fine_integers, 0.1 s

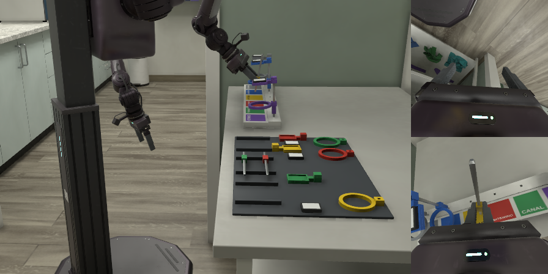R 552 -35 922, 58 -41 -70, -68 -72 -14, 13. L 221 269 638, 30 0 -96, 0 100 0, 110. Base. Camera -431 -1476 1305, 44 83 -33, 88 -47 -1
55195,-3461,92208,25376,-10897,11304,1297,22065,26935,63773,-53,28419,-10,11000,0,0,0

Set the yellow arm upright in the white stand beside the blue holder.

58453,-3193,91528,25119,-8862,12200,28,22031,26948,63737,-53,28419,-8,11000,0,-5,1
